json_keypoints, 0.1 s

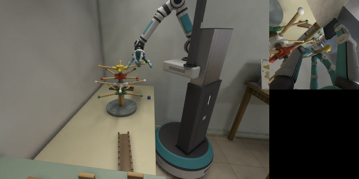R 180 456 362, -70 55 -45, -28 37 89, 6, tips 0 -11 145, 89 -29 145, 7 9 145, -6 9 146, -92 -30 145. Base. Camera -560 1008 576, 75 -52 -41, -57 -82 0
{"arm": {"points": [264.6, 389.5, 416.0, 183.8, 450.8, 350.4, 176.5, 460.6, 373.9], "thumb": [0.0, -11.1, 145.3], "index": [88.6, -29.1, 145.4], "middle": [6.6, 9.3, 145.4], "ring": [-6.2, 9.3, 145.7], "little": [-91.5, -29.6, 144.5]}, "base": [0.0, 0.0, 0.000]}

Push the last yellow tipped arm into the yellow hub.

{"arm": {"points": [263.9, 391.3, 415.4, 186.5, 452.0, 344.0, 175.6, 466.3, 378.6], "thumb": [0.0, 18.1, 121.2], "index": [88.5, -29.2, 145.5], "middle": [-5.6, -15.5, 125.4], "ring": [6.7, -16.6, 123.7], "little": [-91.2, -29.5, 144.7]}, "base": [0.0, 0.1, 0.000]}
